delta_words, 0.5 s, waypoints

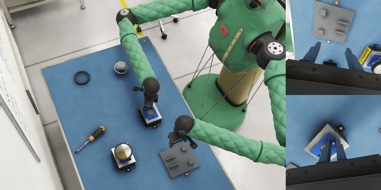R 114 1689 903, 0 100 0, 13 0 99, 15. L 252 1595 653, 0 100 0, -91 0 -41, 67. Base. Camera 1766, 4 87 50, 100 -5 0

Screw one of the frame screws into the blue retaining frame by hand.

R right 1 ccw 64 L right 0 tipaway 0 B500500500
